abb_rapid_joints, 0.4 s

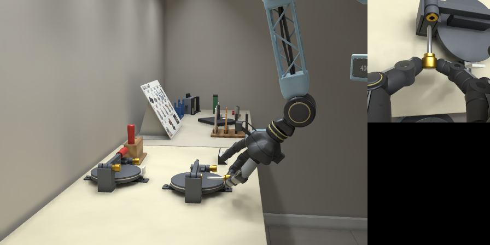R joints 3 60 5 133 40 -54 79, 586 -113 979, 47 -46 -75, -50 -84 21, 16, tips 0 -20 174, 30 95 176, 0 19 177, -30 97 176. Torso joints 792. Camera 1141 933 1345, -36 -92 -17, -93 36 0
MoveAbsJ [2.9,59.9,4.9,132.8,39.5,-53.7,78.8], vmax, fine, tool0;
g_MoveTo 15.6;
Set_thumb [0.0,-19.9,174.5];
Set_index [30.3,94.8,175.8];
Set_middle [0.0,18.9,177.4];
Set_ring [-30.3,97.4,175.6];
Set_torso [791.7];

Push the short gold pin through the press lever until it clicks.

MoveAbsJ [3.4,59.8,4.6,132.4,39.0,-53.4,78.5], vmax, fine, tool0;
g_MoveTo 0.8;
Set_thumb [0.0,10.6,158.1];
Set_index [30.3,94.7,175.9];
Set_middle [0.0,-29.3,147.3];
Set_ring [-30.3,97.6,175.5];
